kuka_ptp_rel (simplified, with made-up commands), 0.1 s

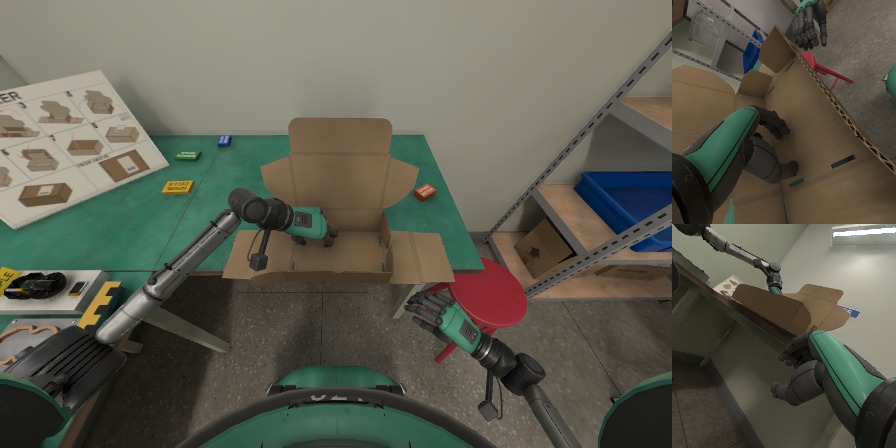R joints -32 20 9 97 131 -61 -122, 291 -194 731, 50 61 -61, 40 47 79, 36, tips 15 21 124, 21 72 126, 4 72 125, -12 73 122, -28 75 109. L joints 26 32 -36 110 56 -68 -52, 447 56 820, 28 0 -96, -5 100 -1, 44, tips 15 -17 124, 24 -77 125, 6 -76 125, -10 -40 66, -22 -39 60. Torso joints 262. Base. Head 0 46. Camera 122 1 1308, 62 0 -79, 0 -100 0

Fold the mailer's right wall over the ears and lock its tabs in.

R: PTP_REL {A1 1.85, A2 0.09, A3 -0.63, A4 -0.79, A5 -0.56, A6 0.60, A7 0.84}
R: GRIP(36.3)
L: GRIP(51.1)
